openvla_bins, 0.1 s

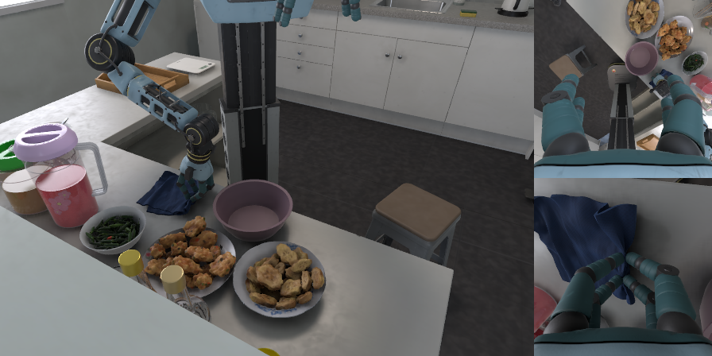R -209 42 1022, -22 73 65, 91 40 -14, 0, tips 18 -5 131, 19 11 131, -19 7 132, -19 -7 132. L 88 -289 625, 1 80 60, -96 17 -21, 112, tips 19 66 131, 19 -66 131, -19 -66 131, -19 66 131. Camera 678, -1 -80 -60

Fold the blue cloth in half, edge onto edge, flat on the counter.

128 128 128 128 128 128 15 128 117 130 128 142 132 128 142 132 128 114 132 128 128 128 128 128 128 255 128 128 128 128 128 128 128 128 128 128 128 128
